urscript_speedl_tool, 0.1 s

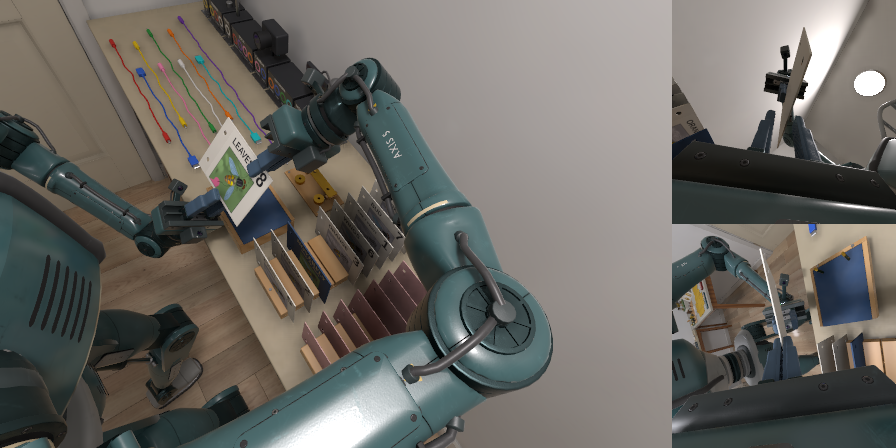R -65 413 343, -69 72 -6, 63 64 43, 1. L -128 484 333, 70 -71 5, -62 -64 -45, 26. Base. Camera 665, 12 85 52, 99 -14 0

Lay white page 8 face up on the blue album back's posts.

speedl(in_tool([0.000, 0.000, 0.000, 0.00, 0.00, 0.00]), a=5) # right
rq_move(255) # right
speedl(in_tool([0.000, 0.000, 0.005, 0.00, 0.00, 0.00]), a=5) # left
rq_move(255) # left
set_base([0.000, 0.000, 0.00])
